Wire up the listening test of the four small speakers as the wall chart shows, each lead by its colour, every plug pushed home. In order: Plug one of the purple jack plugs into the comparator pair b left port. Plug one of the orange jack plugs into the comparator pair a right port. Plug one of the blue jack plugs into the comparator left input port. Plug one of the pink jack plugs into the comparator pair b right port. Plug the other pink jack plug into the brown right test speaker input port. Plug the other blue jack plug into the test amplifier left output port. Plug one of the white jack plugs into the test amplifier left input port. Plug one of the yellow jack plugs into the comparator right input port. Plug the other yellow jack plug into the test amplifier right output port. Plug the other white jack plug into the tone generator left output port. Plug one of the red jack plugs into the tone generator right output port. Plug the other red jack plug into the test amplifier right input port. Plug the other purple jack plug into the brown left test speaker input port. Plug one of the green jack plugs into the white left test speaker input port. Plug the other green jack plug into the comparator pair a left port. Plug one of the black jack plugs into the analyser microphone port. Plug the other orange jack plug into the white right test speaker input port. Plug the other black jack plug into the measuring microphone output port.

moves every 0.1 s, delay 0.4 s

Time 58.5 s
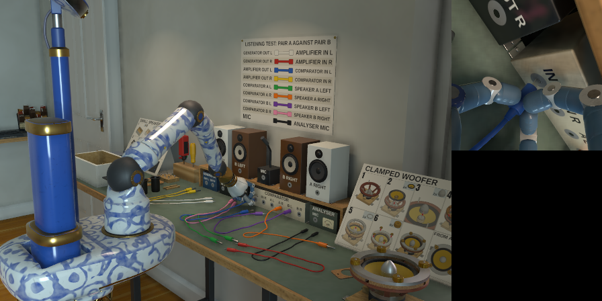C511 R528652734557567547581463455008t500485633i505503628m488509633e470549654

Rt500497500i502501500m498501500
Rt500497500i503502500m497502500
Rt500496500i507504501m496502500
Rt500498499i508505503m497500499
Ri508505504
hold
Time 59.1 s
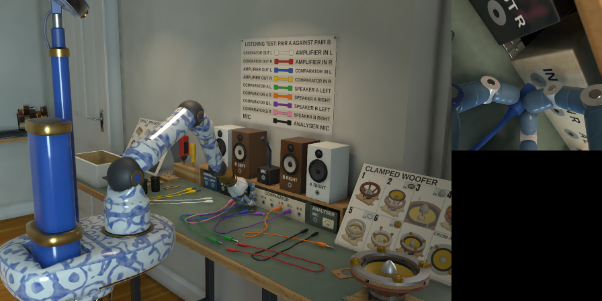C511 R529652734557567547581463455010t500483633i506503628m487510633e470549654

Ri503502502
R499500498501500499500
R497501497502500497500i501501501
R495501495504500494500
R493501495506500493500
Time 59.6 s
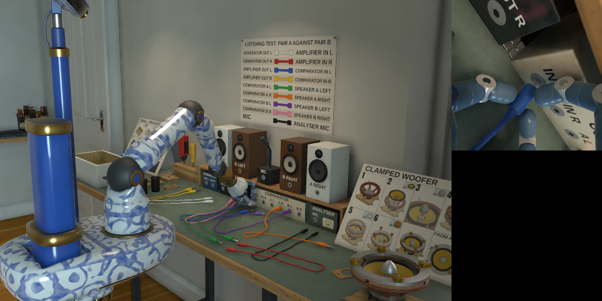C511 R529652734557567547581463455021t500480632i515509631m483510632e470549654

R494501496506500494500
R495502497504500495500
R498501498502500497500
hold
hold
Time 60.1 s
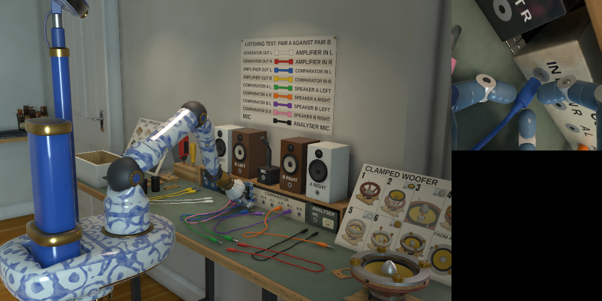C511 R527652732562560551578460453023t500480632i516510632m483510632e473550652

hold
R499500500t500505500i496497500m504497500
R499500500501500500500
Rt500505500
R501499501t500504500i496498500m504497500
R502498502t500504500i496498500m504498500
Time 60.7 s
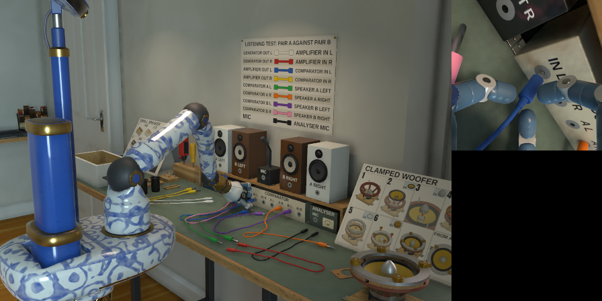C511 R526652732564555553576458451023t500480632i516510632m483510632e474551652

R504499503t500504500i496498500m504498500
R506499505t500502500i496498500m500501500
R508499507t500499500i496498500
R510499508500500499500i496497500
R511500508t500500501i500500499
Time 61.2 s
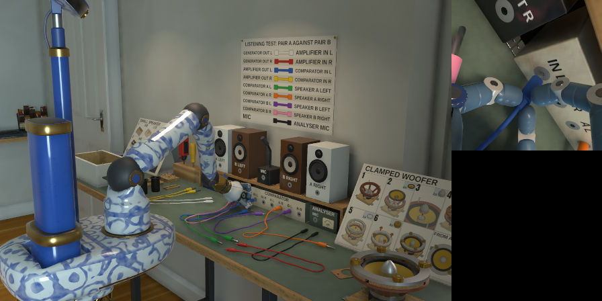C511 R526652732564555554576459451010t500487632i511506633m488506632e475551652

R510501508t500505498i497498497m507498497
R505501504i497498497m507495496
Rt500506496i495497497m507493495
hold
Rt500507496m508492494
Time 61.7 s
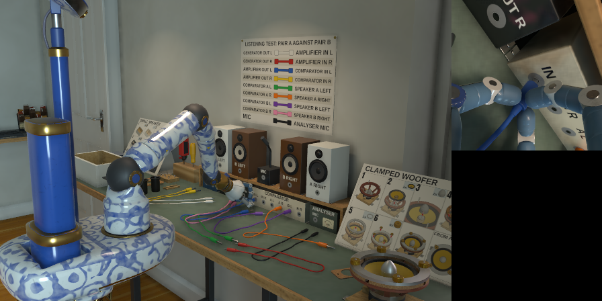C511 R528651735565554554576458451010t500485633i506504632m485509633e475553653

Rt500508495i495497497m509492493
Rm510491492
Rt500509494i494497497
R501501500t500507495i495498497m508492493
Rt500502498i498499499m503497498
R500501500t500499500i501500500m499500500
Rt500498500i501501500m499501500
Rt500498500i502501500m498501500
Rt500497500i503502500m497501500
Rt500496500i507504501m495502500
Ri509505501
Ri507504502m499500500
